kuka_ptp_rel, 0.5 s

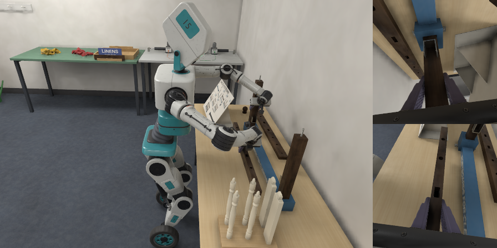R joints 78 50 -100 99 -72 47 -54, 452 -109 111, 0 57 -82, 100 0 -1, 26. L joints 96 3 -132 46 -94 96 -51, 605 298 203, 0 74 -67, -100 0 0, 45. Torso joints 343. Base. Camera 93 -1308 958, 1 87 -49, 100 0 3

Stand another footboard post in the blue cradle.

R: PTP_REL {A1 -0.07, A2 -0.08, A3 -0.01, A4 -0.12, A5 0.01, A6 -0.02, A7 -0.06}
R: GRIP(0.0)
L: PTP_REL {A1 -0.65, A2 -0.03, A3 3.04, A4 -0.41, A5 -2.43, A6 1.83, A7 -0.14}
L: GRIP(64.8)
